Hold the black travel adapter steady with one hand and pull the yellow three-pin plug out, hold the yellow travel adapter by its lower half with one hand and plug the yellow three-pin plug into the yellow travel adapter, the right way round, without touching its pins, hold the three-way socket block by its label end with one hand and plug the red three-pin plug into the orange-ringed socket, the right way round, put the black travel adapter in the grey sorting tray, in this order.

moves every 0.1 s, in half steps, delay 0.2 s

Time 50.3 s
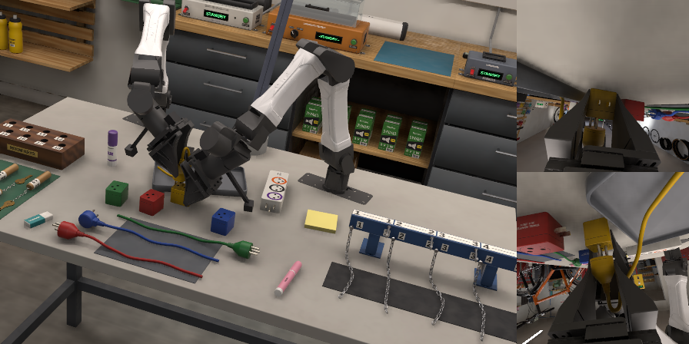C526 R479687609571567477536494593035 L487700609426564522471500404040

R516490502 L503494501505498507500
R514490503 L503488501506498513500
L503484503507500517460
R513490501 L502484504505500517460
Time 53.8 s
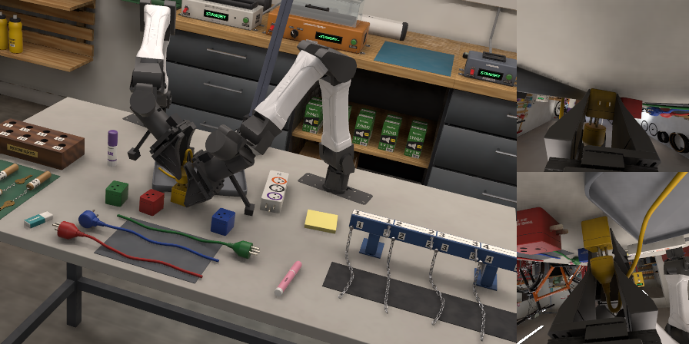C526 R480689607572565474538495593035 L487699607422559522472499404040

R491532525512504508500
R487536525516504506500
R482544525520504507500
R487546516518504507500
R495546509517506508500
R495538513513506510500
R491532519510504509500
hold
R488530518
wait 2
R485560530518506512500 L514514507504498494500
R482586540525508513500 L528538510508496483500
R480602545530508515500 L535548511509494481500
R479618557538510517500 L540552511510494478500
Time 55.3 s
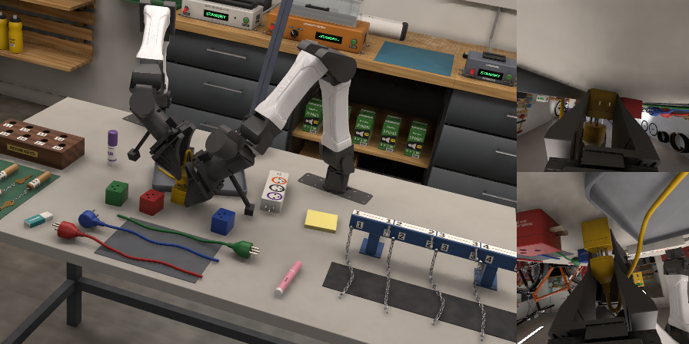C526 R481689607572565475537495593035 L487699608422559522472500404040

R480654606563510521500 L540552511509494476500
R481694665592510528500 L540554513
R479726725622510537500
R474748770645508544500 L540554513
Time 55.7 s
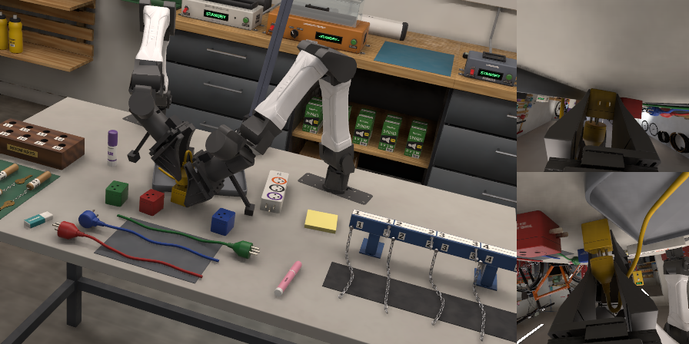C526 R481690608572564474538496593035 L488700607423559522472499404040

R466750752628498550500
R461746723606488555500 L540550511
R459738724604488555500 L527532506509494485500
R461732728605490553500 L513516501506496493500
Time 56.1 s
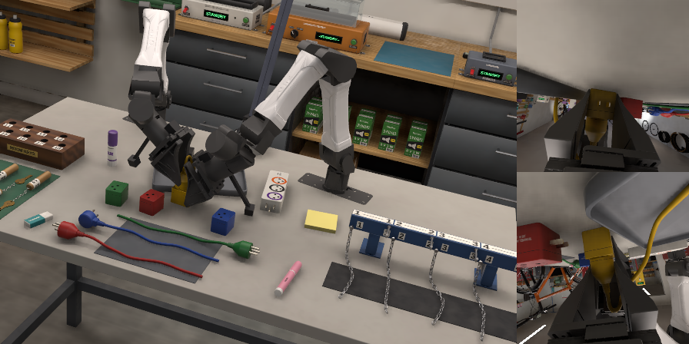C526 R480695609571566476539492592035 L488700607423559522472499404040

R469708701596494546500 L508510499505498496500
R500500500500500500500 L500500500500500500500
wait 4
R493520514507500506519 L502504499499500498519
hold
R493518514 L504502500
R495508513506500504500 L506496499
R491484508500498500500 L510476498498502501500
